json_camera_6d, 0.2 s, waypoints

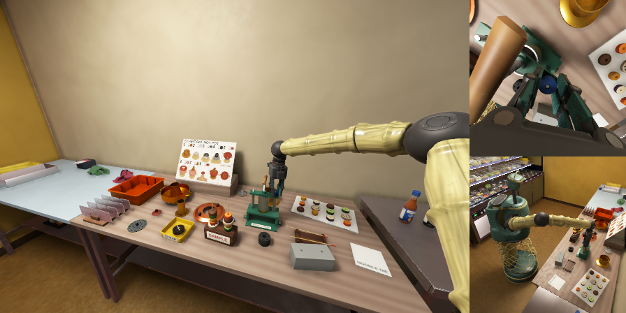R 219 183 836, 0 94 33, 100 -3 8, 28. Base. Camera 1452, 0 -95 -32
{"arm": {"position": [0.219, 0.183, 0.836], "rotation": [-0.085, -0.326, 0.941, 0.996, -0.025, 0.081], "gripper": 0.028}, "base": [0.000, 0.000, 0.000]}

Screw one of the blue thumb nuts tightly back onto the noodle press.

{"arm": {"position": [0.219, 0.185, 0.835], "rotation": [0.377, -0.305, 0.875, 0.926, 0.117, -0.358], "gripper": 0.019}, "base": [0.000, 0.000, 0.000]}
